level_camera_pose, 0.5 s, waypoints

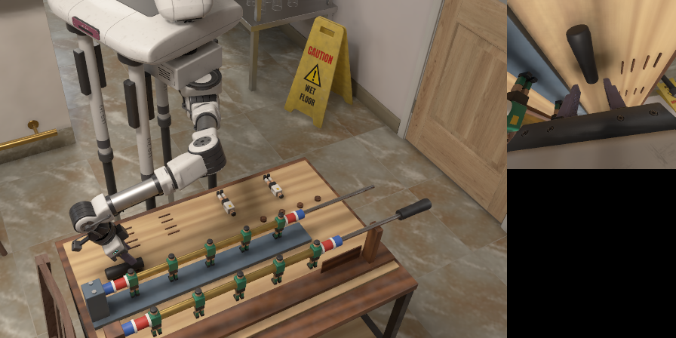R -309 1286 1021, 37 91 20, -47 0 88, 44. Base. Camera 1371, 3 68 74, 100 -4 0
R423822505537591520453500588044 B500500500

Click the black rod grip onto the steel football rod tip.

R423832505537591520453500588044
